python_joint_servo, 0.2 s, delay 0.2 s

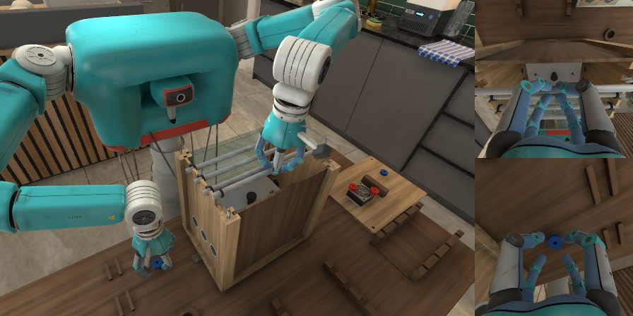R joints 69 49 -80 110 74 -77 -123, 408 -180 15, 0 0 -100, -95 -32 0, 42, tips 0 -28 123, 27 0 123, 0 28 123, -27 0 123. L joints 114 39 -90 81 -62 85 18, 487 75 284, -2 -1 -100, 72 -70 0, 11, tips 0 13 120, 13 0 122, 0 -12 121, -12 0 121. Torso joints 377. Base. Camera 769 -221 650, -61 43 -66, 52 85 7
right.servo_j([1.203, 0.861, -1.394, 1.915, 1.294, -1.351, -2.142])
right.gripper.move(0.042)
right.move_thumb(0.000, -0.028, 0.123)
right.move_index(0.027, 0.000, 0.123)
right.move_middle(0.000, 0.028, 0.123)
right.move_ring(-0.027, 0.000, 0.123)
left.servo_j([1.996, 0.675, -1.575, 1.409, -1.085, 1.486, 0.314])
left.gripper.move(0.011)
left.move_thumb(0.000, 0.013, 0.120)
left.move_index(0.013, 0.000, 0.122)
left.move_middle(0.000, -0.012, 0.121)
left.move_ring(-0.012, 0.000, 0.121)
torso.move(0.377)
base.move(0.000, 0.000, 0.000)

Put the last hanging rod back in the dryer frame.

right.servo_j([1.202, 0.860, -1.394, 1.913, 1.293, -1.350, -2.143])
right.move_thumb(0.000, -0.027, 0.123)
left.servo_j([1.967, 0.674, -1.613, 1.448, -1.109, 1.411, 0.329])
left.gripper.move(0.000)
left.move_thumb(0.000, 0.003, 0.115)
left.move_index(-0.008, 0.000, 0.108)
left.move_middle(0.002, 0.006, 0.109)
left.move_ring(0.006, 0.000, 0.110)
base.move(0.000, 0.000, 0.001)
